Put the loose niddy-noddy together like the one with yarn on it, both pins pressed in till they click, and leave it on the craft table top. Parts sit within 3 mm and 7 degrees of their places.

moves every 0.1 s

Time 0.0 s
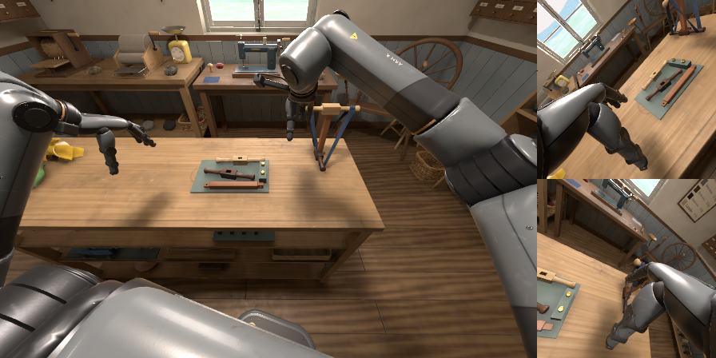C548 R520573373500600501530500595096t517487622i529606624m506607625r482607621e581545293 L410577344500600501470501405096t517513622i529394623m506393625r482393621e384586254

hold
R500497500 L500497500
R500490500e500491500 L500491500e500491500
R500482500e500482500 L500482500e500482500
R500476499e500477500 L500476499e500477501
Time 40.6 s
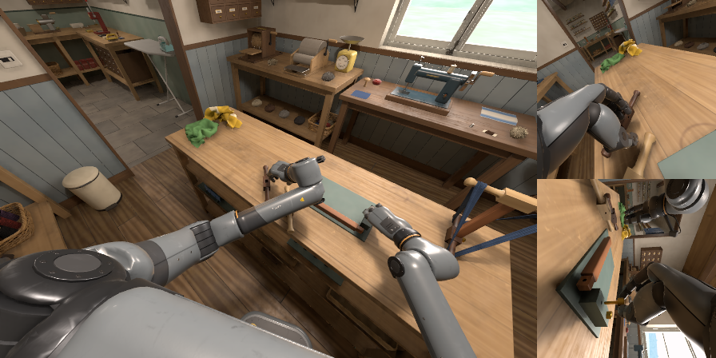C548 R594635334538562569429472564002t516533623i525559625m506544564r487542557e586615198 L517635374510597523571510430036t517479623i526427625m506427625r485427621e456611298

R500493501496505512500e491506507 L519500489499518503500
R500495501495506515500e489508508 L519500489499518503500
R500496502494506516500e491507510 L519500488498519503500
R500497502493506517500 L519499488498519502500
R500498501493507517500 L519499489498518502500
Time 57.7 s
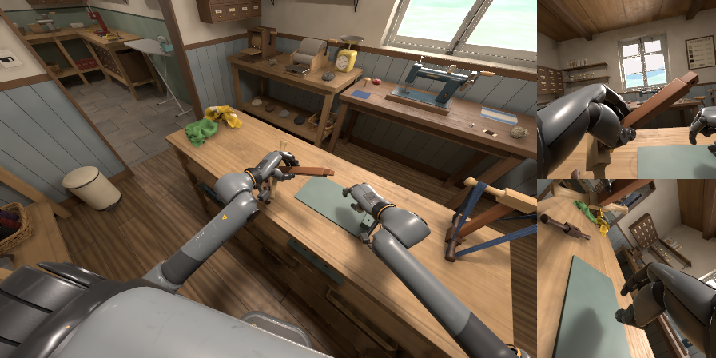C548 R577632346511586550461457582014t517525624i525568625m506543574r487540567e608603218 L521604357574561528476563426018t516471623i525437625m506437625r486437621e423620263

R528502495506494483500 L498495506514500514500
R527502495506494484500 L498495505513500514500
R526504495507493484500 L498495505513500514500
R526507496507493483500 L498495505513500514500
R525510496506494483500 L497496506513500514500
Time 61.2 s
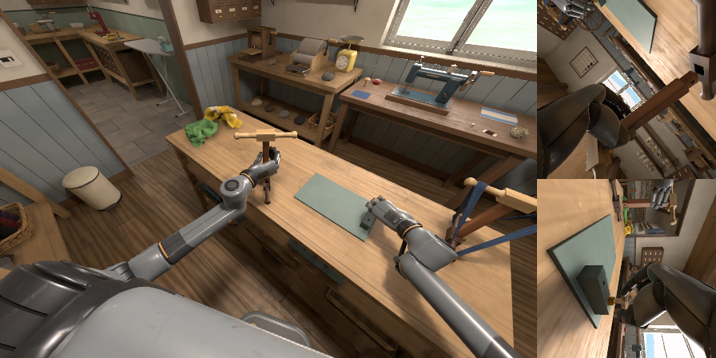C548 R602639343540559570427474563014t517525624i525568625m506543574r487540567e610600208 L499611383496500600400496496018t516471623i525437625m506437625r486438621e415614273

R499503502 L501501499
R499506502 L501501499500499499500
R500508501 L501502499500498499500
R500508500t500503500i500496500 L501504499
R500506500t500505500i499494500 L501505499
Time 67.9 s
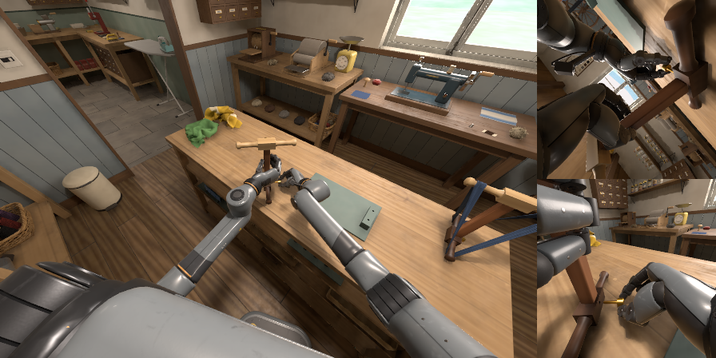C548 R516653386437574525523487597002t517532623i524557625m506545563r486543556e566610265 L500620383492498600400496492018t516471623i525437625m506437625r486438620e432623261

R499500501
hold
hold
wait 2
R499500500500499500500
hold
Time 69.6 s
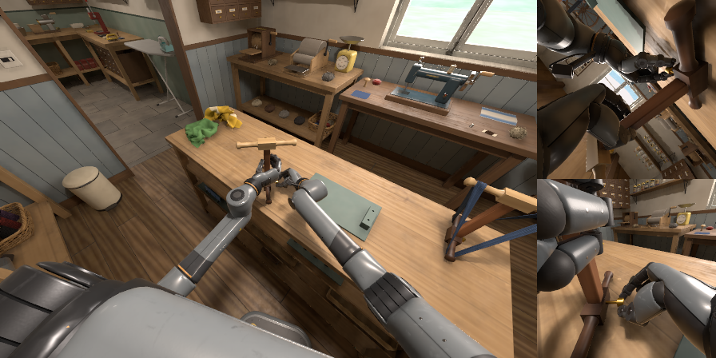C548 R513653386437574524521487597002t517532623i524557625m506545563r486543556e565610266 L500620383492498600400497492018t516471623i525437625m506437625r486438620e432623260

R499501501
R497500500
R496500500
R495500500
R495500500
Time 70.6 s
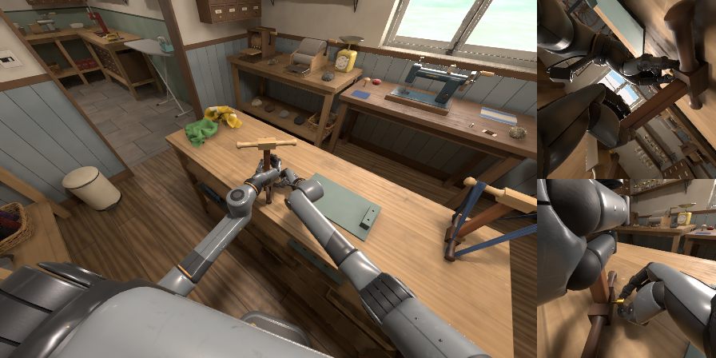C548 R510653386437574524521487597002t516533623i524558625m506545563r486543556e562610266 L500620383492498600400497492018t516471623i525437625m506437625r486438620e432623261

hold
hold
Rt502504499i500496499
Rt500499500i500499500
Ri500501500
Rt500498500i500501500
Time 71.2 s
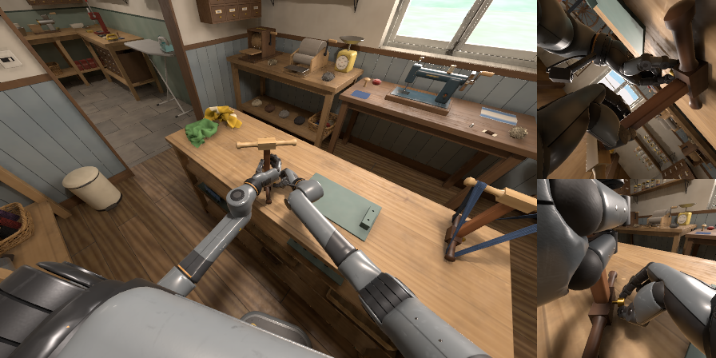C548 R510652386437574524521487597004t516531623i525559625m506545563r486543556e562610266 L500620383492498600400496492018t516471623i525437625m506437625r486438620e432623261

Rt500498500i500502500
R500501501t500497500i500503500
Rt501493500i501508500m500499504r500499504
Rt501495500m500498507r500499505
Rm500499508r500499505
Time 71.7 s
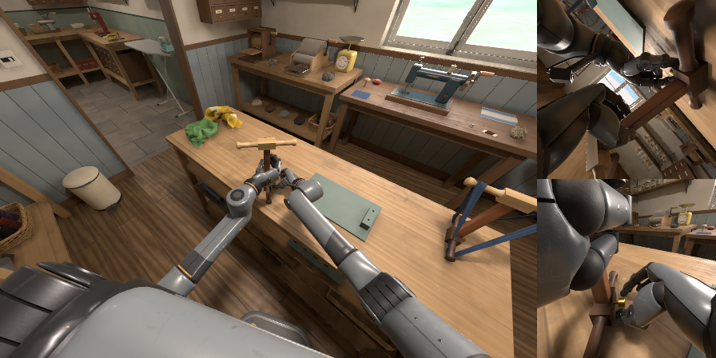C548 R510653386437574524521487597014t517525623i525567625m506544568r487542560e562610266 L500620383492498600400497492018t516471623i525437625m506437625r486438620e432623261

Rm500499507r500499505
Rm500500505r500499505
Rr500499504
Rm500501502
hold
R503499501r500500501 L500503500t502482495i499510497m500504499r500503499
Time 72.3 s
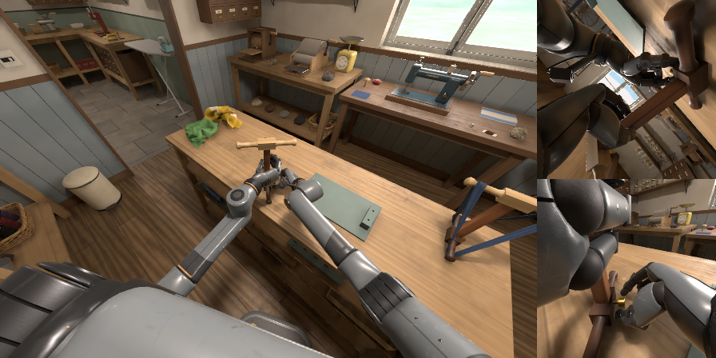C548 R510653386437574524521487597015t517525623i525568625m506544575r487541566e562610266 L500620383492498600400497492018t516472623i525437625m506437625r486438620e432623261

R505497501 L500502500t500499500i500501500m500501500r500501500
R510492501 L500501500t500501500i500499500m500499500r500499500
R516487501 L500499500t500501500i500498500m500498500r500498500
R523482502499499498500t500495500i501506500 Lt500501500i500498500m500497500r500497500
R529477502498499496500t500489500i501511500e532488505 Lt500502500i500497500m500497500r500497500
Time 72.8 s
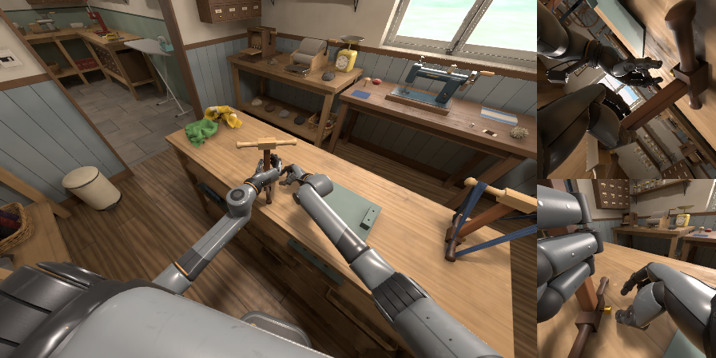C548 R519646386439575523520487597018t517523623i526571625m506544575r487541567e569609265 L500620383492499600400496492024t516475624i525434625m506434625r486435621e429622262

R534472502498499495500t500484500i501516500 L500500500498500499500t500507500i501492500m500492500r499492500
R536468503497499493500t500483500i502516500 L500503500496500499500t501511500i501487500m500488500r499489500
R532464503496499491500 L501507499493499498500t501515500i502484500m500484500r499488501
R525459503496499491500 L500512499489499496500t500517500i502483500m500483500r499485501e474484524
R517453502496499491500 L500516499485499495500t500513500i501487500m500486500r499485500e475481526
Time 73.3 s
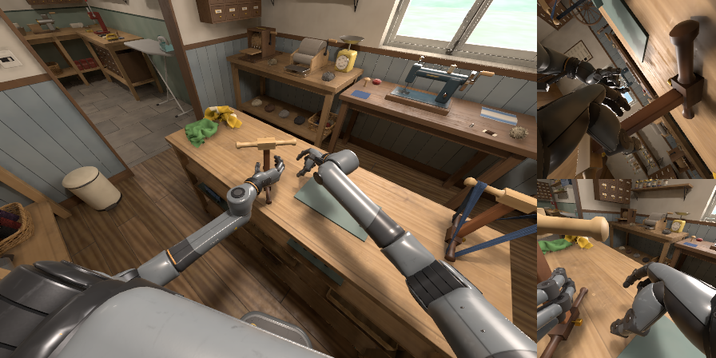C548 R536627387450585518518490598046t517504623i527589625m506544575r487541567e584600269 L500624383491513599400500491061t517492624i527414625m506415625r484418622e420617270

R511449502496499491500 L500519499483498494500t500508500r499488499e480482525
R505448501496499491500 L500520499482498494500e484483523
R500447501496499491500 L501520500481498494500e487484522
R493448501496499491500 L501519500481498494500r500499500
R486452500496499491500 L500519500482499494500
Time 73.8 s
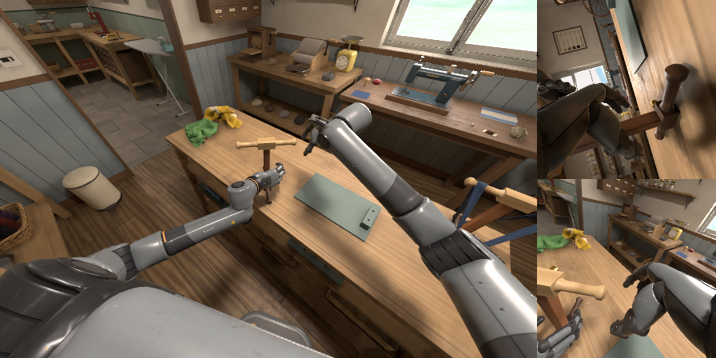C548 R536598388465593511515494599046t517503623i527589625m506544575r487541567e588586279 L500636382491546588401507486072t517498624i528410625m506409625r483409621e412609282

R477458500496499491500 L500518500483499494500
R467469500496499491500 L500516500484499495500
R459481500496499491500e474474522 L500513500487499496500
R452491500496499491500 L500509500491499497500
R451498500497499491500e465477518 L500505500495499498500
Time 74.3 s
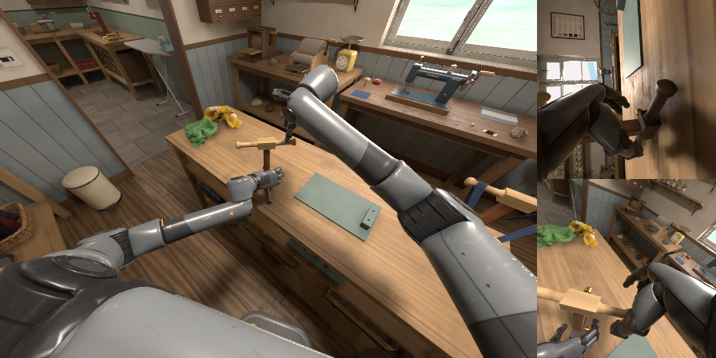C548 R518587387479598503513499599046t517503623i527589625m506544575r487541567e575571291 L500643382494565576402511482072t517498624i528410625m506409625r483409621e410603289

R453501500497499492500e464478514
R462501500498500494500e468483510 L500500499499500500500
R474500500499500496500
R486500500499500497500
hold
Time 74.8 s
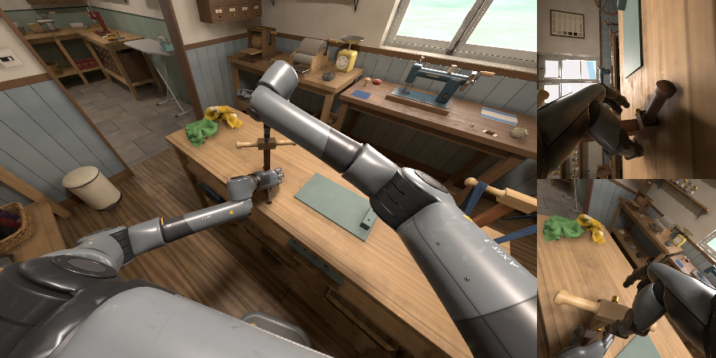C548 R501587387490599499513502599046t517503623i527589625m506544575r487541567e561563296 L500644382494567574402511482072t517498624i528410625m506409625r483409621e410602290

hold
hold
hold
R500502500 L500500500
R499505500
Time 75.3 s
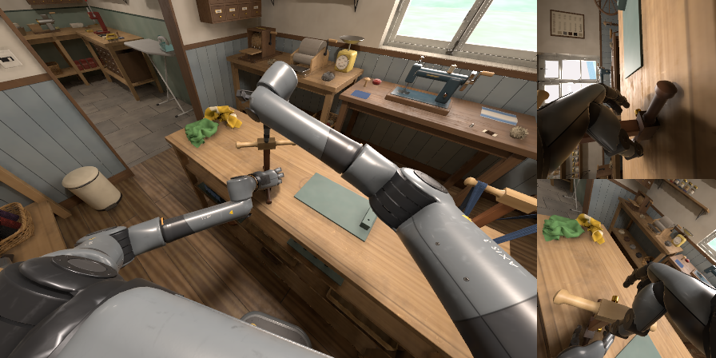C548 R501588387490599499513502599046t517503623i527589625m506544575r487541567e560563296 L500644382494567574402511482072t517498624i528410625m506409625r483409621e410602290

R499508499
R500511499500499500500
R500513499
R500514500 L500501500
R499514500 L500502501
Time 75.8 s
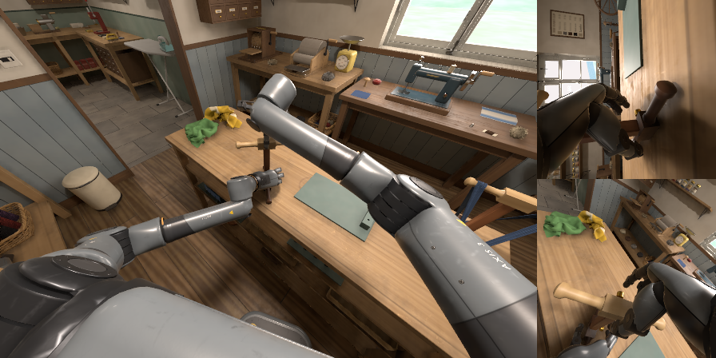C548 R500594387490599499512502599046t517503623i527589625m506544575r487541567e561567295 L500644382494567574402511482072t517498624i528410625m506409625r483409621e410602290

R499512499t500504500i500498500 L500504502
R500508499500499500500t500510500i499493500 L500506503
R500504500t500513500i499489500 L499508504
R500502500t500512500i499489500 L499509505
Rt500509500i499489500 L499509504t500498500i500501500m500502500r500503500
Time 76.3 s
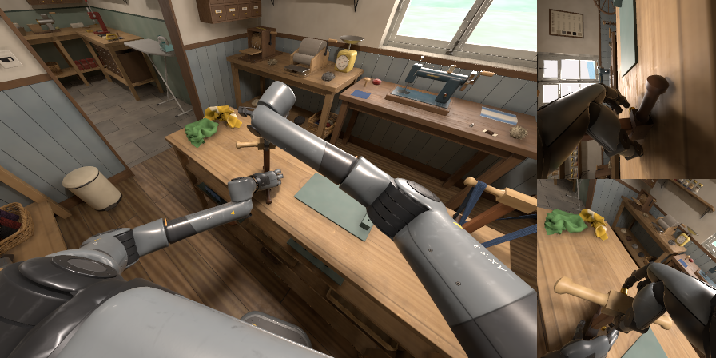C548 R500598387490599499511502599031t516514623i527580625m506544575r487541567e561569295 L500648384494567574402511482072t517498624i528410625m506409625r483409621e411604290

Rt501500500i500497499 L500507503t500493500i499506500m500508500r501509500
Rt501511499i499486498m500500498r500500498 L500505503t500489500i499510500m500512500r501512500
Rt503525495i498475493m500500497r500500497 L500503502t500489500i499510500m500512500r501512500
Rt503535491i497467490 L499502501500499500500t500490500i500497500m500512500r501512500
Rt504534491m500500497r500500497 Lt500491500m500512500r501512500
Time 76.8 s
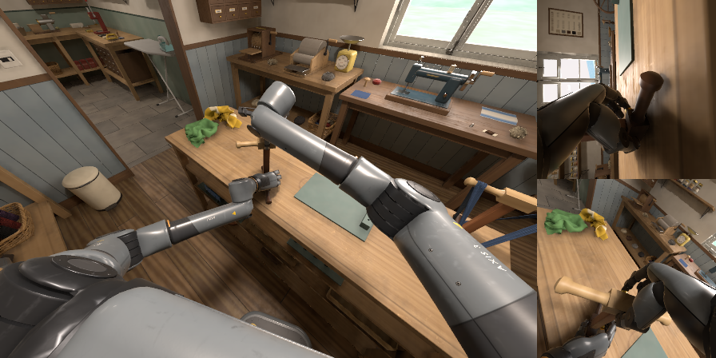C548 R500598387490599499511502599023t516519623i526573624m506544572r487541564e560569295 L500650385494567574402512481049t517486624i527417625m506423625r485423621e413605290

Rt505535489i497467488m500500497r500500497 Lt500491500m500506500r500505500
Rm500500497 Lt500502499m500501499r500498500
Rt507534489m500500497r500500497 Lt501495499i500505500m500501499
Rm500500497 Lt501484496i499512499m500505498r500496500
Rt508535489m500500497r500500497 Lt503468491i498521498m500511497r500501500
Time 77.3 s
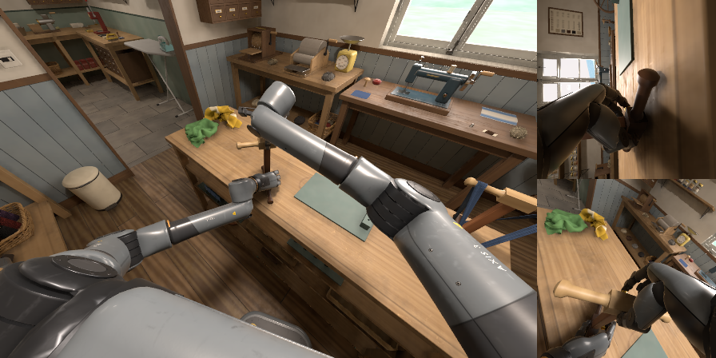C548 R500598387490599499511502599022t513520623i526572624m506544567r487541560e561569295 L500650385493567574403511481039t517479623i527414625m506432624r485425621e413605289

Ri497467487m500500497r500501497 Lt503467490i498521498m500510497
Rt509534489m500500497 Lt504468489i498523497m500510497r500503500
Lt504469489i498522496m500512496r500504500
Rm500501498r500501499 Lt503472491i499517497m500515496r500504500
Rr500501499 Lt503475492i499514498m500514496
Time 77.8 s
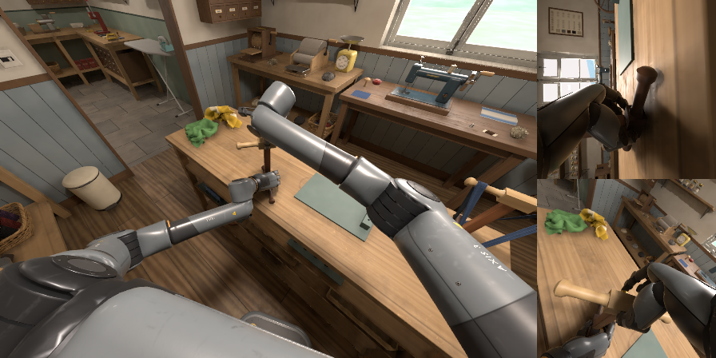C548 R500598387490599499511502599022t514520623i526572624m506545564r487542557e561569295 L500650385493567574403512481032t517475623i526421625m506432624r485430621e413605289

Lt503474491r500502500
Lt503475492i499512498m500512496
Lt502481495i500508499m500511497
Lt502483495m500510497
Lt501483496i500507499
Rt508535488 Lt501484496
Rt509535488 Lt501483496
Lt502482495
Rt507527493i498474492 Lt501486497i500505500m500508498
Rt501509498i499491498 Lt500495499i500502500m500503499
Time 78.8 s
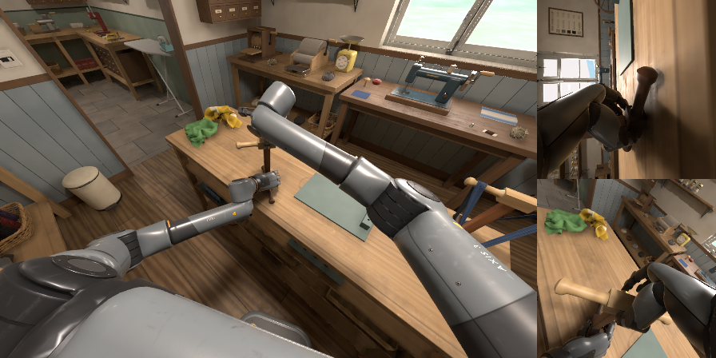C548 R500598387490599499511502599023t516520623i526573625m506545563r486543556e561569295 L500650385493567574403512481033t517476623i526421625m506433625r486432621e413605289

Rt499500500i500501500 Lt500501500i500499500m500499500r500499500
Rt499499500i500501500 Lt500501500i500499500m500499500r500498500
Rt499498500i500501500 Lt500502500i500498500m500498500r500497500
Rt500498500i500501500 Lt500502500i500498500m500498500r500497500
Rt500494500i500505500m500499502r500499502 Lt500507500i501495500m500493500r499493500
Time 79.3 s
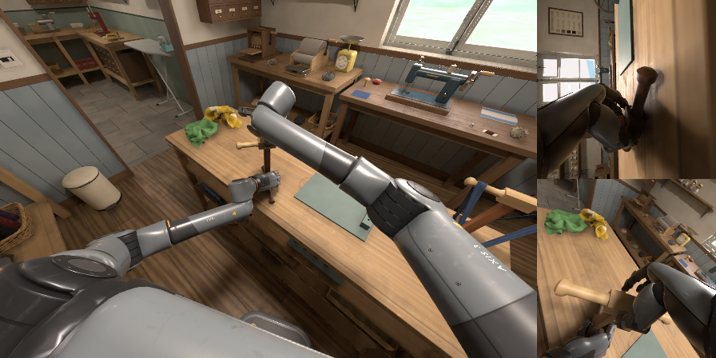C548 R500598387490599499511502599027t514517623i526575625m506545563r486543556e561569295 L500650385493567574403512481038t517479623i527419625m506430625r485429621e413605289

Rt502491500i501509500m500499505r500499505 Lt500511500i501491500m500485500r499488500
Rt502494500i501507500m500500506r500499505 Li501494500m500488500
Ri500502500m500500506r500499505 Li500498500
Rm500500506r500499505 Li500502500
Rt501501500i500499500m500499505r500499505 Li500504500r500499500
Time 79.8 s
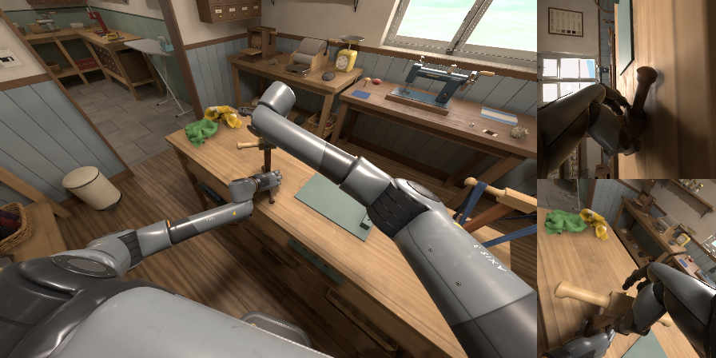C548 R500598387490599499511502599037t516510623i527582625m506544572r487540564e561569295 L500650385493567574403512481058t517490623i527413625m506417625r484417621e413605289

Rm500499504 Li500505500
Rm500500502
hold
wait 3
R500496500t500494500i500506500 L501497497t500505501i501494500m500495500r499494500
R500490500t500493500i501507500 L501494493t500507501i501493500m500493500r499493500
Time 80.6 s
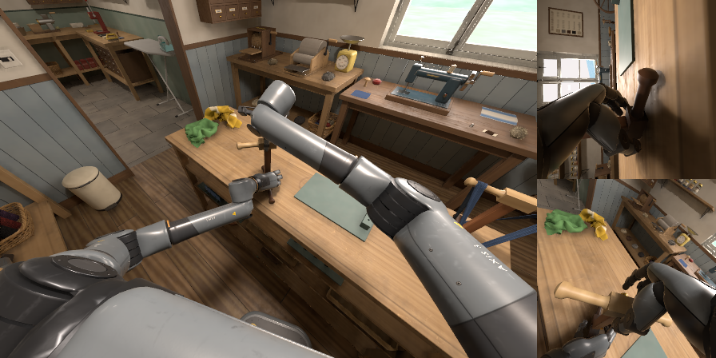C548 R500597387490599499511502599037t517510623i527583625m506544575r487540566e561568295 L500650385493567574403512481058t517491623i527416625m506416625r484416621e413605289

R500483499 L501490487t500506500
R501478499 L501485482
R504472498 L498479476
R509470497 L493476473
R518470494e517489500 L483476474
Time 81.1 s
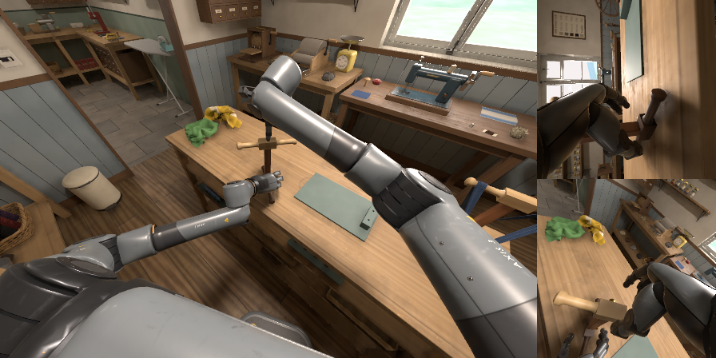C548 R502585386490599499511502599046t517504623i527589625m506544575r487540566e562563296 L499641374494567574402512481070t516497624i527410625m506410625r484410621e406602285

R527470492 L473477478
R532473490 L463480482
R533477490 L456482486
R526483492 L457483489
R516490495500500500500 L462485491
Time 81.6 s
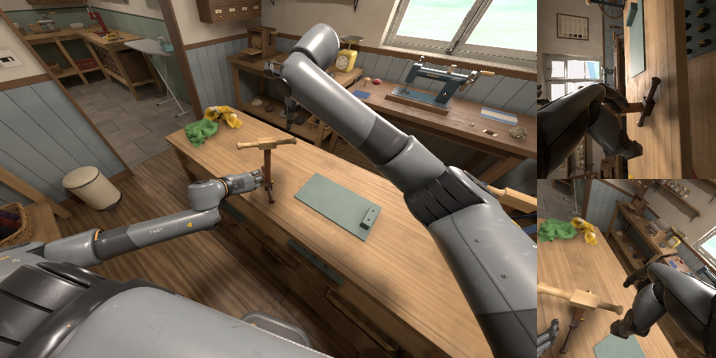C548 R518571382490599499511502599046t517504623i527589625m506544575r487540566e574561294 L478629364494567574402512482070t516497624i527410625m506410625r484410621e388587274

R507496498 L472490493
R503499500 L482494496
L491497499
hold
R500500500
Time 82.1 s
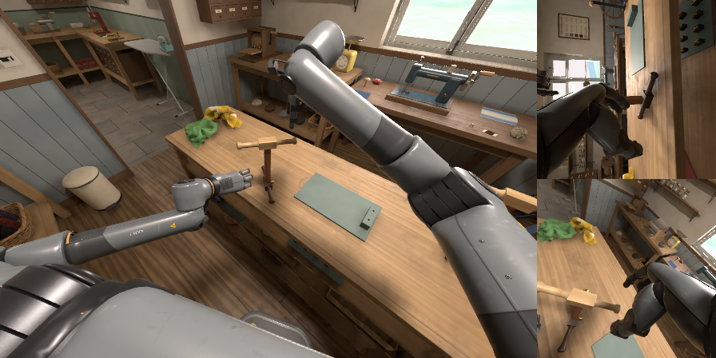C548 R520570381490599499511502599046t517504623i527589625m506544575r487540566e576561294 L471626362494567574402512481070t516497624i527410625m506410625r484410621e383579268

hold
hold
hold
hold
hold
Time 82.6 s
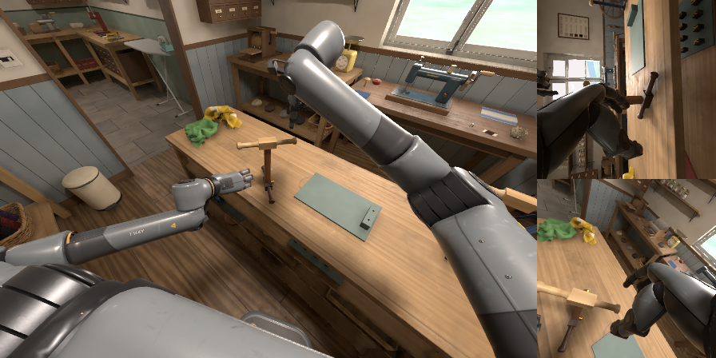C548 R519570381490599499511502599046t517504623i527589625m506544575r487540566e576561294 L471627362494567574402511481070t516497624i527410625m506410625r484410621e383579269

hold
hold
hold
hold
hold
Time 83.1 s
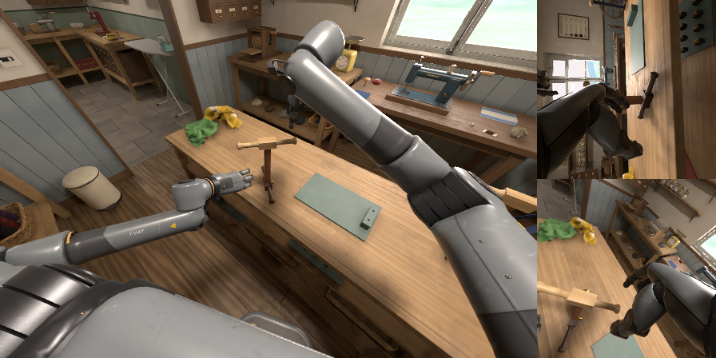C548 R519570381490599499511502599046t517504623i527589625m506544575r487540566e576561294 L471627362494567574402511481070t516497624i527410625m506410625r484410621e383579269

done
